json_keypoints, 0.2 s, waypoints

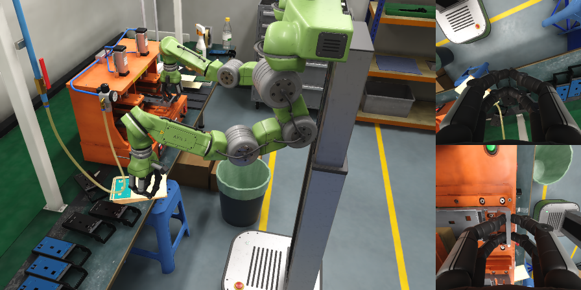R 579 -327 167, -1 0 -100, -100 -1 1, 1, tips 18 -8 145, 18 9 146, -18 9 145, -18 -9 145. L 431 343 217, 1 0 -100, 34 94 0, 0, tips 18 8 146, 18 -5 146, -18 -6 146, -18 7 146. Base. Camera 37 1121 1010, 17 -79 -58, -97 -23 2
{"right": {"points": [579.2, -327.4, 287.4, 589.2, -327.0, 167.3, 567.9, -327.1, 167.4], "thumb": [18.5, -8.3, 145.0], "index": [18.4, 9.1, 145.5], "middle": [-18.4, 9.0, 145.2], "ring": [-18.4, -8.6, 145.4]}, "left": {"points": [429.9, 342.6, 336.9, 434.0, 352.1, 216.9, 427.1, 333.3, 216.9], "thumb": [18.4, 8.0, 145.7], "index": [18.4, -5.0, 145.8], "middle": [-18.4, -6.5, 146.1], "ring": [-18.4, 6.5, 146.0]}, "base": [0.0, 0.0, 0.000]}

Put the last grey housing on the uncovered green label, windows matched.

{"right": {"points": [581.7, -327.9, 286.2, 589.2, -327.2, 166.0, 569.2, -327.3, 166.5], "thumb": [18.5, 15.5, 130.2], "index": [18.4, -22.1, 126.5], "middle": [-18.4, -21.1, 128.1], "ring": [-18.4, 23.7, 125.2]}, "left": {"thumb": [18.4, 5.6, 144.4], "index": [18.4, -0.7, 144.8], "middle": [-18.4, -3.6, 144.6], "ring": [-18.4, 3.2, 144.3]}, "base": [-0.1, 0.1, 0.000]}
